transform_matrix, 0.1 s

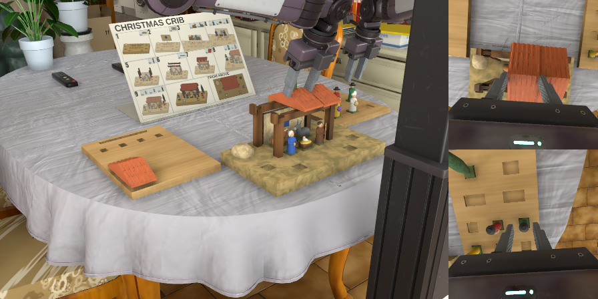R 396 -387 864, 26 0 -97, -2 -100 0, 35. L 241 -7 938, 37 0 -93, -1 -100 0, 57. Base. Camera -487 718 1252, 74 -52 -42, -58 -81 -2
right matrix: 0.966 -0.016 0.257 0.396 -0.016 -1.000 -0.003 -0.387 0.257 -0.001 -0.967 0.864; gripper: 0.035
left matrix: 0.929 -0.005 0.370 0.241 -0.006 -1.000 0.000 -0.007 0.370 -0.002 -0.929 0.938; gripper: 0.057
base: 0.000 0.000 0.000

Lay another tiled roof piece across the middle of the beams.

left matrix: 0.928 -0.005 0.371 0.241 -0.006 -1.000 0.000 -0.007 0.371 -0.003 -0.928 0.938; gripper: 0.072
